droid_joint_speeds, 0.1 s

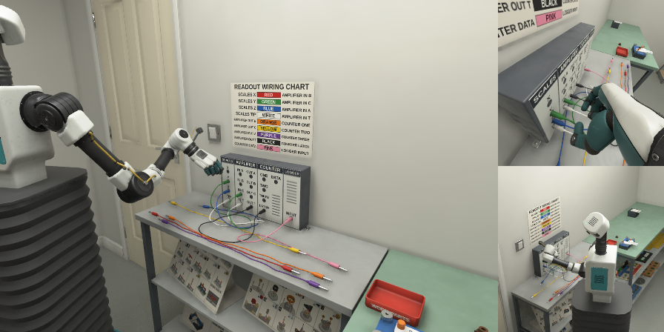R joints 17 27 95 -18 -101 112, 457 -514 193, 42 -17 -89, -39 -92 0, 12, tips 17 28 106, 18 66 108, 7 43 73, -10 40 64, -22 40 57. Torso joints 421. Base. Camera -756 -966 595, 93 23 -28, 23 -97 -2

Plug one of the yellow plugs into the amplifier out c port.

[-0.37, 0.02, 0.58, 0.28, 0.34, -0.55, 0.87, 0.000, 0.000, 0.000, 0.000, 0.000, 0.000, 0.000, 0.000, 0.000, 0.000, 0.000, 0.000, 0.000, 0.000, 0.000, 0.000, 0.000, 0.000, 0.00]
